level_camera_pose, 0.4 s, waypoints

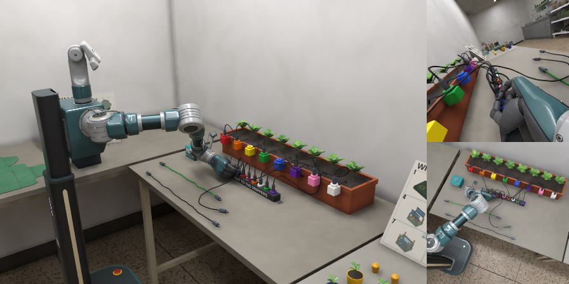R 92 795 1730, 89 46 2, 7 -9 -99, 0, tips 23 41 103, 19 62 109, 7 45 63, -10 43 56, -22 42 50. Base. Camera 836, -1 35 94, 100 4 0
R523699682589546502507491401000t500500500i500500500m500500500r500500500l500500500 B500500500

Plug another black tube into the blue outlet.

R523698681588547502507491401000t499519487i506471480m500500499 B500500501
